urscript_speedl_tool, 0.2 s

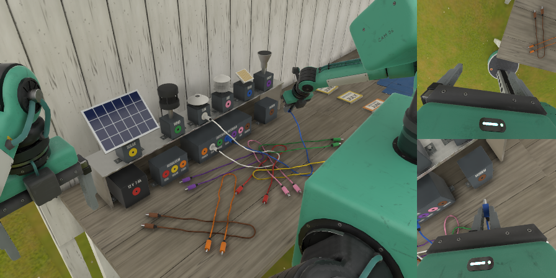R 304 683 1185, -17 85 50, 94 -1 34, 13. L -243 361 318, -1 100 0, 68 1 73, 110. Base. Camera 814, -3 57 82, 100 5 0

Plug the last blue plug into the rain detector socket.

speedl(in_tool([0.100, -0.221, -0.039, 0.50, 0.08, -0.75]), a=5) # right
rq_move(254) # right
speedl(in_tool([0.000, 0.000, 0.000, 0.00, 0.00, 0.00]), a=5) # left
rq_move(0) # left
set_base([0.000, 0.000, 0.00])
